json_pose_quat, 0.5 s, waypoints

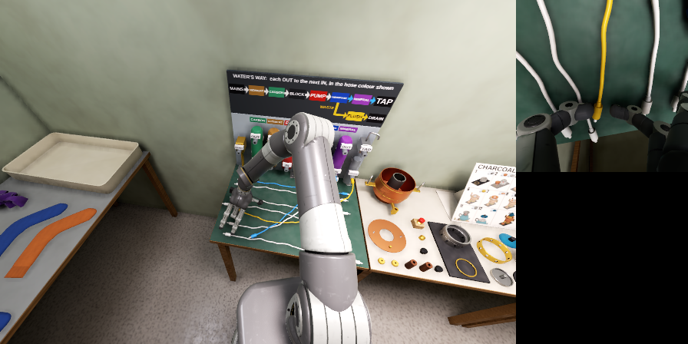R 590 168 787, 0 22 -98, -87 49 11, 24, tips 0 -25 157, 30 125 157, 0 22 160, -30 125 157. Base. Head -8 48. Camera 18 146 1712, 66 -9 -74, -14 -99 0
{"arm": {"position": [0.590, 0.168, 0.787], "rotation": [0.057, -0.496, 0.861, 0.094], "gripper": 0.024, "thumb": [0.000, -0.025, 0.157], "index": [0.030, 0.125, 0.157], "middle": [0.000, 0.022, 0.160], "ring": [-0.030, 0.125, 0.157]}, "base": [0.000, 0.000, 0.000], "head": [-0.141, 0.838]}

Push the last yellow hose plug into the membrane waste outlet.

{"arm": {"position": [0.589, 0.168, 0.779], "rotation": [0.055, -0.496, 0.861, 0.095], "thumb": [0.000, -0.025, 0.159], "index": [0.030, 0.124, 0.157]}}
